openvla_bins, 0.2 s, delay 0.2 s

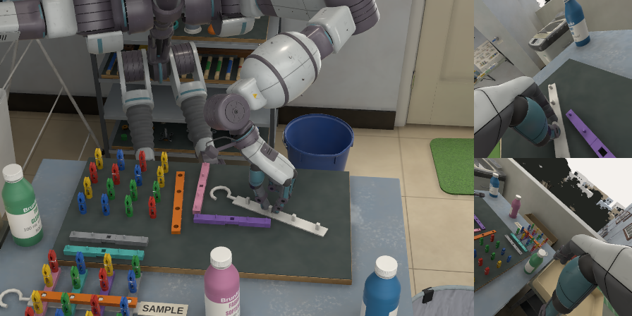R -558 -214 1677, 1 78 62, 25 60 -76, 119, tips 21 -14 152, 30 130 154, 6 130 155. L 81 108 1776, 1 78 63, -94 -21 26, 0, tips 21 -43 153, 25 -68 155, 9 -56 79. Camera 1240, -1 -78 -63

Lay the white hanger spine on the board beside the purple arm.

128 128 128 128 128 128 255 128 128 128 128 128 128 128 128 128 128 123 124 128 128 128 9 127 132 128 127 124 128 128 128 128
